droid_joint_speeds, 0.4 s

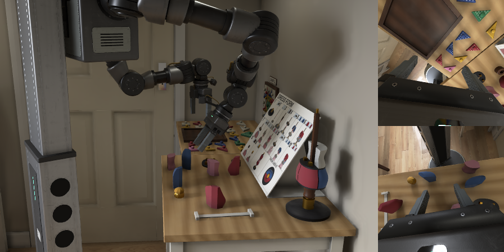R joints 76 29 -121 94 -56 21 -4, 344 -198 127, -55 22 -81, 38 93 -1, 62. L joints 28 -7 -13 77 1 -106 14, 571 135 141, 0 0 -100, 0 -100 0, 110. Torso joints 886. Base. Camera -397 -1294 556, 52 81 -26, 85 -53 1

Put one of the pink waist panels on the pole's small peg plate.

[-0.21, -0.52, 0.05, -0.34, 0.11, -0.05, 0.22, 0.44, 0.00, 0.00, 0.00, 0.00, 0.00, 0.00, 0.00, 0.00, 0.001, 0.000, 0.000, 0.000]
